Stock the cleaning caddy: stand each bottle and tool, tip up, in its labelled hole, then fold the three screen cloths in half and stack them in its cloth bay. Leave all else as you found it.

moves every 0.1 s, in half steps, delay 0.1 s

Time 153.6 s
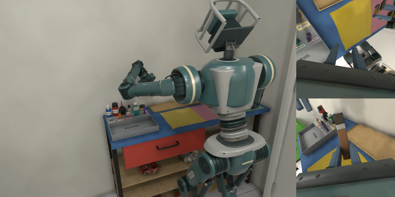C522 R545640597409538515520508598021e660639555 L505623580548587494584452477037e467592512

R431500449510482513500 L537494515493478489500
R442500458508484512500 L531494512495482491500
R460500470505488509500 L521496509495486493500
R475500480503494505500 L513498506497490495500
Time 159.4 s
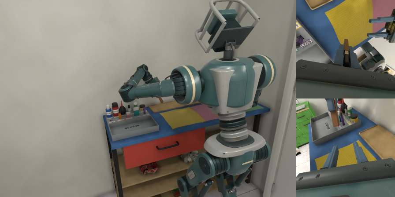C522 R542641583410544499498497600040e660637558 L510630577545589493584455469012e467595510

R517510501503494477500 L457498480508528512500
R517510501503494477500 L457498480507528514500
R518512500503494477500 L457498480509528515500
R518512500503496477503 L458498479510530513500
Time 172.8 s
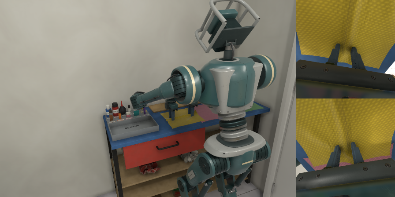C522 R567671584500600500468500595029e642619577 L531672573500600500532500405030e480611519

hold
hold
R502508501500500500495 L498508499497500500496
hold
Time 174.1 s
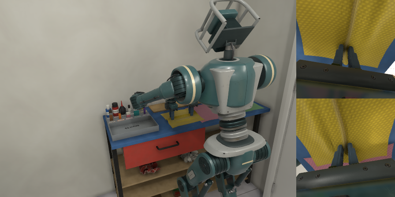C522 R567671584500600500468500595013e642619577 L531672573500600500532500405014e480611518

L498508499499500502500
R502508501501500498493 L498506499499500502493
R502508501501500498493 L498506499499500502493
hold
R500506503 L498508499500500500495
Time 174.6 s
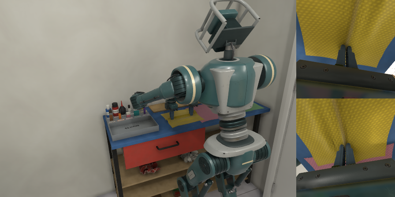C522 R567671584500600500468500595004e642619577 L531672573500600500531500405004e480611518

hold
hold
hold
hold
hold
R500508503
L498506499
hold
R500506503 L498508499
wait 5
L498506499
R500508503
L498508499
R500506503
hold
hold
hold
R500508503
L498506499
R500506503
L498508499
hold
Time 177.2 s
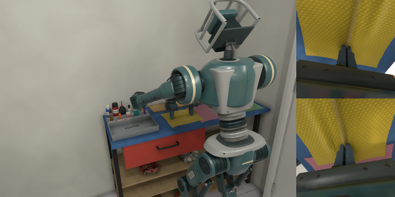C522 R567671584500600500468500595003e642619577 L531672573500600501531501405002e480611518

hold
hold
R500508503
hold
L498506499
R500506503
L498508499
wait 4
R500508503
hold
L498506499
R500506503
L498508499
hold
hold
hold
R500508503
hold
hold
R500506503
hold
hold
R500500503 L498500499
R500494503 L498494499
R502482501500500500495 L500482500
R500470500 L500470500
R500464500 L500464500
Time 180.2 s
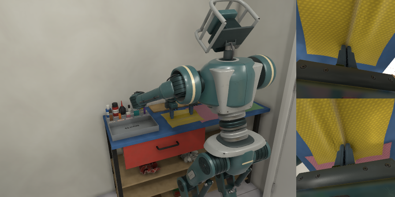C522 R567669584500600500468500595002e642619578 L531669573500600500531500405002e479611518

R500462500 L498462499
R500460500 L500460500
R500460500 L500458500
R500460500 L500460500497500500500
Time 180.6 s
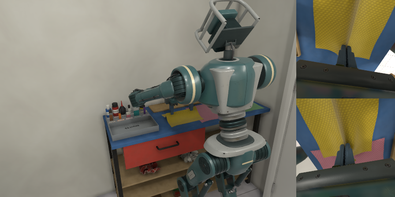C522 R567660584500600500468500595002e642616579 L531661573500600500531500405002e478608519

R500460500 L499460502
R500460500e499472514 L499460502
R500458500e502458520 L500458500
R500460500e504454521 L500458500
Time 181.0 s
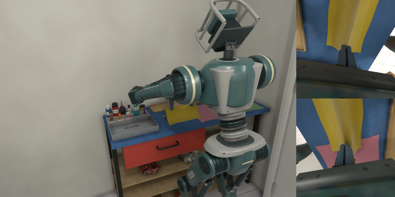C522 R567652584500600500468500595002e641612581 L531652573500600499531499405002e478604521

R502460501e503456518 L500460500
R502460501e501464514 L500460500
R499460502e501462514 L500460500
R500460500e501458514 L500460500
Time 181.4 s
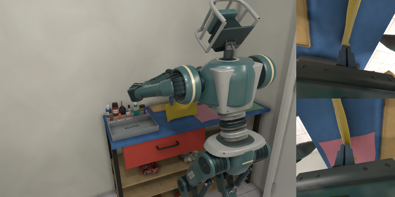C522 R567643584500600500468500595002e642603585 L531643573500600499532499405002e477601522

R500460500e501464511 L500460500e495470506
R500464500e501472508 L500464500e495464506
R500470500499500502500e501474506 L499472502e493468505
R500480500e503476505 L499480502
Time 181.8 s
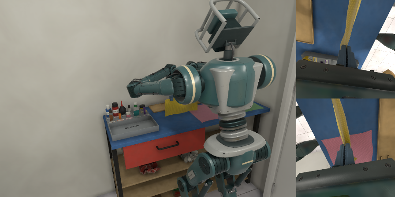C522 R567635584500600500468500595002e641595588 L531635573500600499531499405002e477595524

R499486502e499478504 L499486502
hold
L500498500
hold
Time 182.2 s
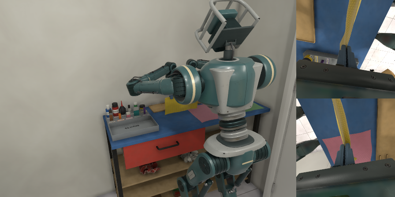C522 R567633584500600500468500595002e642591588 L531633573500600499532499405002e476592524

hold
hold
hold
hold
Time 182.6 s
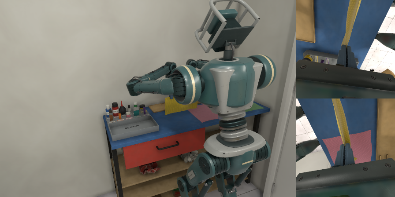C522 R567633584500600499468500595002e642591588 L531632573500600499532499405002e476592524

hold
hold
hold
hold
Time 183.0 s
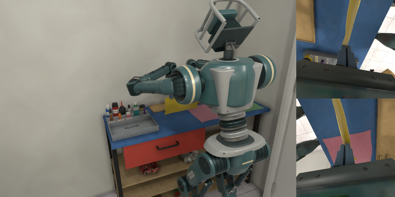C522 R567633584500600499468500595002e642591588 L531633573500600499531499405002e476592524

hold
hold
hold
hold
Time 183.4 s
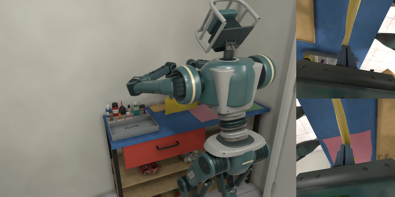C522 R567633584500600499468500595002e642591588 L531633573500600499531499405002e476592524

hold
hold
hold
hold
hold
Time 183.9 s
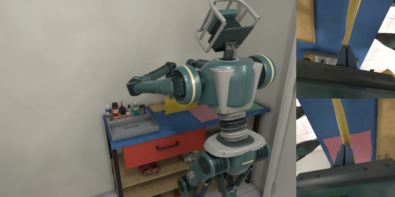C522 R567633584500600499468500595002e642591588 L531633573500600499531499405002e476592524

hold
hold
B500501500
B500504500
L498500499 B500509500
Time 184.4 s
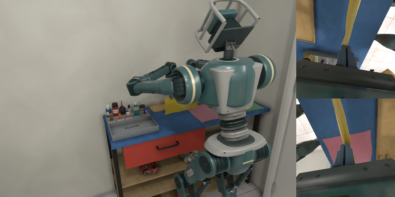C522 R567633584500600499468500595002e642591588 L531633573500600499531499405002e476592524

B500514500
B500519500
B500524500
B500528500
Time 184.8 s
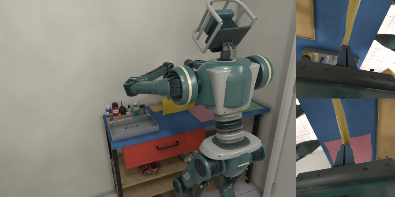C522 R562633582500600499468500595002e636591587 L526633571500600499531499405002e471592523

B500532500
B501534500
B501536500
B500537500
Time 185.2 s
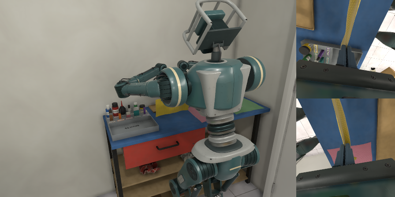C522 R550633578500600499468500595002e624591582 L513632567500600499531499405002e459592518

B500538499
B500537499
B500536500
B500534500
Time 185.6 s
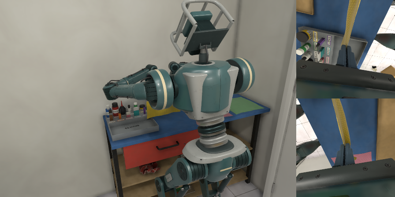C522 R535633573500600500468500595002e609591577 L498633562500600499531499405002e443592513

B501531500
B501527500
B500524500
B500519500
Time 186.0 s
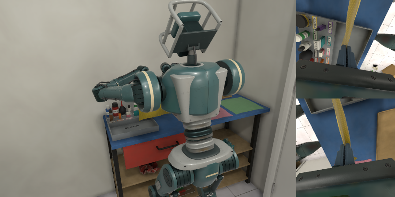C522 R522633569500600500468500595002e596591573 L485633558500600499531499405002e431592509

B500515500
B500509500
hold
hold
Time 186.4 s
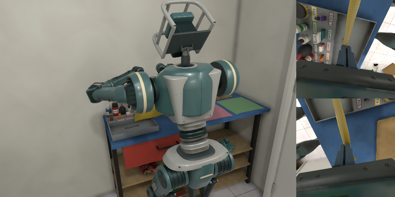C522 R515633567500600499468500595002e590591571 L479633555500600499531499405002e424592507

hold
hold
hold
hold
